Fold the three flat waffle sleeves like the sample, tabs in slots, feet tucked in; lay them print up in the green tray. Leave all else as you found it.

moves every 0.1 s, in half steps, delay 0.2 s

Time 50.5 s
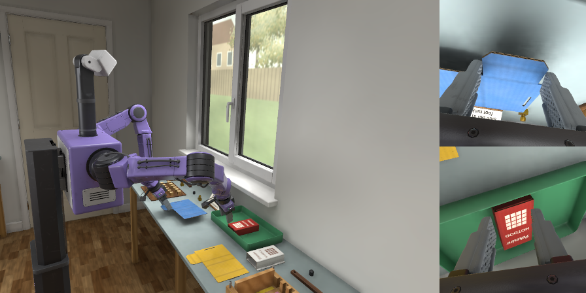C512 R512652560510587548445465576032e486566460 L434670620542586529443500582069e397541613

R426522405517482545500 L515498371
R428532407517482545500 L515500369e534512441
R431538412517484545500 L515500369e525526470
R439540423517484543500 L515500371e521540493
R449536439518484541500 L516500373e523548498
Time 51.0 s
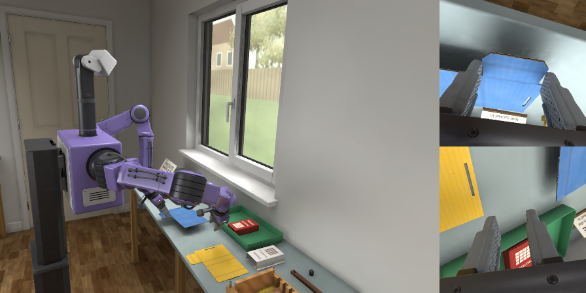C512 R498656542479580556451441564032e479575440 L437670594541586529442500582069e405542599

R468524462513488531500 L515502381e525558498
L516502389500498500500e523558496
R493504493 L511502405e521560497
L508504422e517554497
R498500500 L506502450e511536498
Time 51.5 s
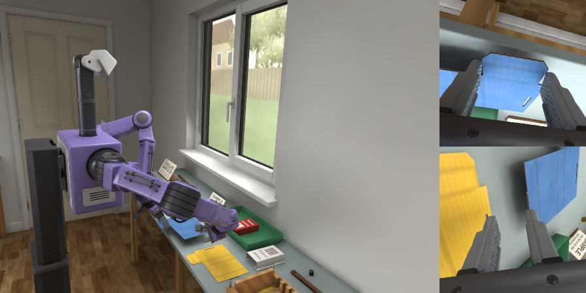C512 R490661532458567561460426554032e477579438 L440670570541587529442500582069e410552598

L502502474
hold
hold
hold
hold
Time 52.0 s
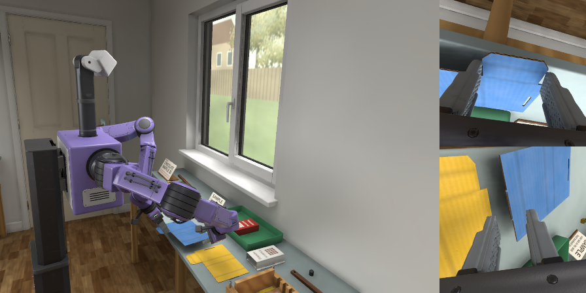C512 R490661532457567560461426554032e477579437 L441670562541587529442500581069e411557598

hold
R491520521500498500500 L500502500e501506504
R483540542500496502500 Le500512510
R473554556
R469556556 L502502502500500502500
R466552549
R467544541
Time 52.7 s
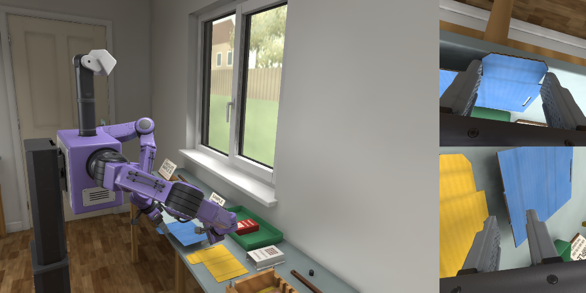C512 R487667538455567560460426554032e481582445 L441670562541587529442500581069e411558599

R475526528
R487504518
R494486509498502498500
R497478504495500495468
R498480502484500487500
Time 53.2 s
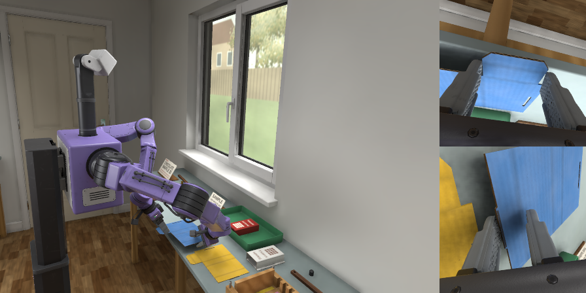C512 R482673545455567560460426554032e482584450 L441671562540587529442500581069e411558599

R495486503473500479500
R497498504464500474500e518444537 L498504502
R497504504460498471500 L500508502
R499508504458498469500 L500512502500500498500
R499510504458498469500 L500514500
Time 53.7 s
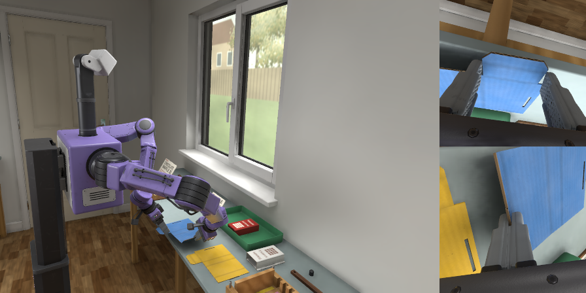C512 R481670545463579550454438564002e485576454 L441671562540587529442499581069e411559599

R500510502458498469500e514426602 L500516500e502518502
R498510502458498469500e506430612 L500516500e501522508
R498510502456498469500e497434619 L500516500e500526514
R497512504457500467500e487440628 L500514500e500526514
R497512504457500467500e479450632 L500514500
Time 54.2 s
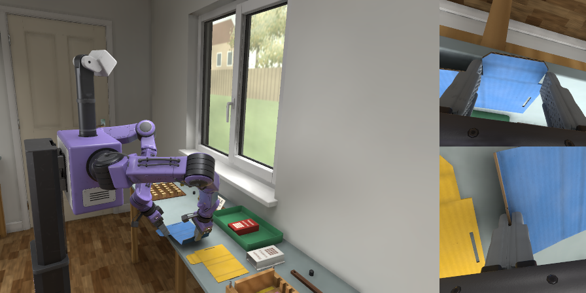C512 R481672546481595525444469577002e487562473 L441674562540587530441500581069e412562600

R497512504458498469500e471462631 L500514500
R497512504458498469500e463474630 L500516500
R497512504458498469500 L500516500
R497512506458498469500 L500516500
R497512506458498469500 L500514500
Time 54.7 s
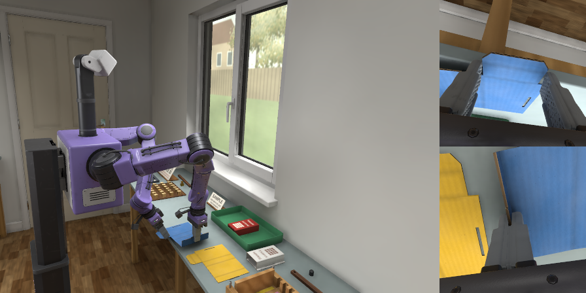C512 R480675547502600496441505581002e482554499 L441677562540587529441500581069e412566600

R495510505458498469500 L498512500
R495498507458498469500
R487458518458498469500e433500586
R477418531460498469500e425480577
R461400552460500469500e417482576
